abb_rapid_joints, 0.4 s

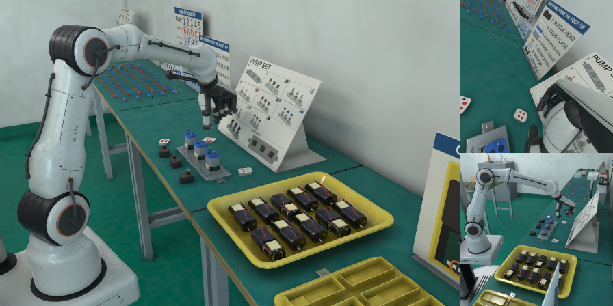R joints -15 16 92 2 42 -33, 685 220 66, -1 -2 -100, 88 48 -2, 22, tips 24 36 155, 24 97 156, 9 62 105, -14 57 94, -30 56 84. Torso joints 308. Base. Camera -145 -846 585, 59 69 -42, 76 -65 -2
MoveAbsJ [-15.2,16.5,92.5,1.7,42.4,-32.6], vmax, fine, tool0;
g_MoveTo 21.6;
Set_thumb [24.1,36.5,155.0];
Set_index [23.9,97.1,156.4];
Set_middle [8.9,61.6,105.3];
Set_ring [-14.0,57.3,93.6];
Set_little [-29.9,55.6,84.3];
Set_torso [308.3];
Set_base [0.0,0.0,0.0];

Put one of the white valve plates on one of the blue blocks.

MoveAbsJ [-15.4,20.4,90.0,8.0,41.2,-40.7], vmax, fine, tool0;
Set_thumb [23.8,36.7,155.0];
Set_index [23.8,97.1,156.4];
Set_middle [8.9,61.6,105.0];
Set_ring [-14.0,57.2,93.6];
Set_little [-30.1,55.9,83.6];
Set_base [0.0,-0.1,0.0];
